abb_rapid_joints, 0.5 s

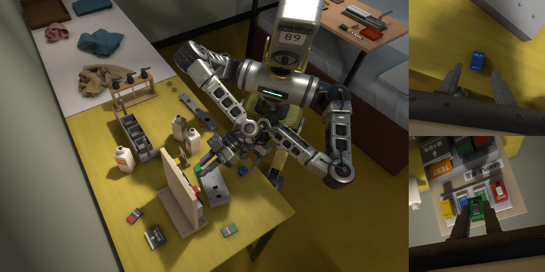R joints 132 11 -124 109 -106 89 -47, 503 -123 242, 70 -49 -53, 62 78 10, 23. L joints 77 18 -89 132 59 -95 87, 297 -7 67, 30 -15 -94, -42 -91 0, 52. Torso joints 326. Base. Camera 907 71 995, -56 -25 -79, -41 91 0
T_ROB_R: MoveAbsJ [132.1,10.9,-124.4,109.4,-106.1,88.5,-47.0], vmax, fine, tool0;
T_ROB_R: g_MoveTo 22.8;
T_ROB_L: MoveAbsJ [77.3,17.6,-89.0,132.3,59.3,-95.2,87.3], vmax, fine, tool0;
T_ROB_L: g_MoveTo 51.8;
Set_torso [326.5];
Set_base [0.0,0.0,0.0];

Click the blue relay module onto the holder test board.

T_ROB_R: MoveAbsJ [129.0,9.9,-128.3,107.2,-111.3,85.3,-52.2], vmax, fine, tool0;
T_ROB_R: g_MoveTo 0.0;
T_ROB_L: MoveAbsJ [77.3,17.6,-89.0,132.4,59.3,-95.1,87.3], vmax, fine, tool0;
Set_base [-0.1,0.1,0.0];
